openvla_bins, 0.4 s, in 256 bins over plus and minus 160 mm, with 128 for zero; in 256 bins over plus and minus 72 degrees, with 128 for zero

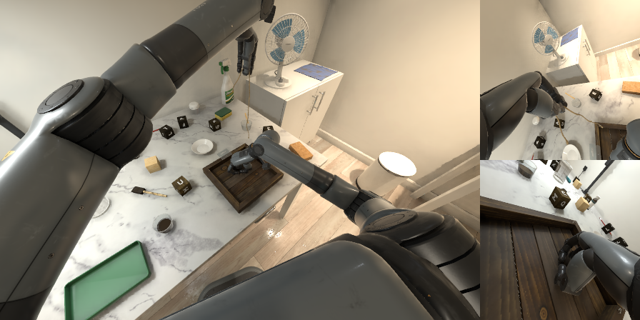R -3 59 730, -1 64 77, -100 -8 4, 0, tips 18 37 103, 25 56 104, 6 45 63, -14 43 56. L 25 -292 520, 0 64 77, -31 73 -61, 0, tips 15 -46 123, 24 -51 125, 6 -49 126, -13 -48 121. Base. Head -20 50. Camera 594, 0 -65 -76

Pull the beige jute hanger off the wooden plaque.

127 129 129 128 128 128 1 128 128 128 128 128 128 128 128 128 128 128 128 128 128 128 128 128 128 1 128 128 128 128 128 128 128 128 128 128 128 128 128 128 128 128 128
